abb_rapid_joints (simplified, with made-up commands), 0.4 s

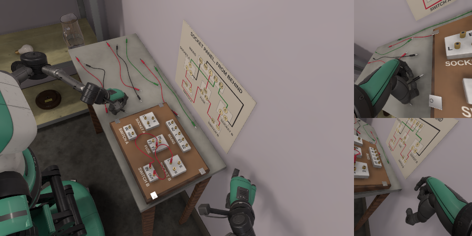R joints 114 63 -100 69 136 -51 -54, 672 -342 115, 22 22 -95, 68 67 31, 37, tips 15 11 113, 15 82 113, 6 43 74, -10 40 66, -22 39 60. L joints 66 55 -58 131 34 -103 92, 490 187 6, 5 -6 -100, -85 -53 -1, 5, tips 18 -32 106, 18 -62 108, 6 -43 74, -10 -40 66, -21 -39 60. Torso joints 152. Base. Camera 313 -462 900, 35 46 -82, 87 -48 10
T_ROB_R: MoveAbsJ [114.2,62.7,-99.6,68.6,135.9,-51.0,-53.9], v10, fine, tool0;
T_ROB_R: g_MoveTo 36.7;
T_ROB_R: Set_thumb [14.6,11.0,112.7];
T_ROB_R: Set_index [15.0,82.4,113.3];
T_ROB_R: Set_middle [6.5,43.1,73.7];
T_ROB_R: Set_ring [-9.7,40.5,65.9];
T_ROB_R: Set_little [-21.6,39.2,59.9];
T_ROB_L: MoveAbsJ [65.5,54.6,-57.7,131.1,34.0,-103.0,92.5], v10, fine, tool0;
T_ROB_L: g_MoveTo 5.4;
T_ROB_L: Set_thumb [17.5,-32.1,106.2];
T_ROB_L: Set_index [18.4,-61.5,107.7];
T_ROB_L: Set_middle [6.4,-43.4,74.3];
T_ROB_L: Set_ring [-9.9,-40.4,66.2];
T_ROB_L: Set_little [-21.3,-39.2,59.6];
Set_torso [152.1];
Set_base [0.0,0.0,0.0];

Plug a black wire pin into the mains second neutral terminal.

T_ROB_R: Set_thumb [14.5,11.1,112.7];
T_ROB_R: Set_index [15.3,82.4,113.8];
T_ROB_R: Set_middle [6.5,43.3,73.5];
T_ROB_R: Set_ring [-9.7,40.6,65.9];
T_ROB_R: Set_little [-21.5,39.2,60.0];
T_ROB_L: MoveAbsJ [64.6,54.0,-58.6,129.5,32.3,-102.2,93.3], v40, fine, tool0;
T_ROB_L: g_MoveTo 5.5;
T_ROB_L: Set_thumb [17.6,-32.0,106.2];
T_ROB_L: Set_index [17.7,-61.7,107.8];
T_ROB_L: Set_middle [6.4,-43.5,74.2];
T_ROB_L: Set_ring [-9.9,-40.2,65.8];
T_ROB_L: Set_little [-20.8,-39.2,59.5];
Set_base [-0.2,0.0,0.0];
